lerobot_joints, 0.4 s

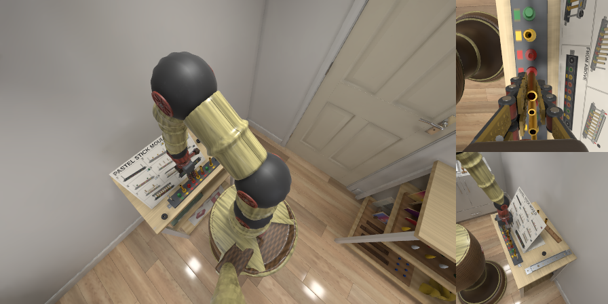R joints -3 4 40 117 0 19 -88, 404 20 908, -1 0 -100, 100 1 -1, 13. Torso joints 280. Base. Camera 22 142 1755, 33 -38 -86, -75 -67 0
{"j1.pos": -2.8, "j2.pos": 3.8, "j3.pos": 40.2, "j4.pos": 117.3, "j5.pos": 0.2, "j6.pos": 18.9, "j7.pos": -88.0, "grip.pos": 10, "t1.pos": 279.9, "forward.pos": 0.0, "left.pos": 0.0, "turn_left.pos": 0.0}

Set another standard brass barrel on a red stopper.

{"j1.pos": -2.1, "j2.pos": 3.2, "j3.pos": 40.8, "j4.pos": 118.0, "j5.pos": 3.2, "j6.pos": 17.2, "j7.pos": -91.6, "grip.pos": 0, "t1.pos": 279.9, "forward.pos": 0.0, "left.pos": 0.0, "turn_left.pos": 0.0}
